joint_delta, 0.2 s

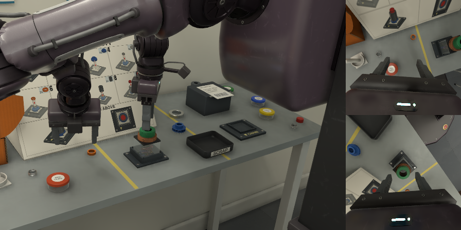R joints 77 2 -97 76 -80 -11 114, 437 59 117, -1 0 -100, -77 64 1, 65. L joints 19 72 -44 118 -48 -29 -92, 438 262 111, 39 -17 -90, -40 -92 0, 75. Torso joints 804. Base. Camera -384 603 594, 72 -55 -42, -58 -81 7

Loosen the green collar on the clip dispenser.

R510491456496537514504492 L500500500499501500499500 B500500500
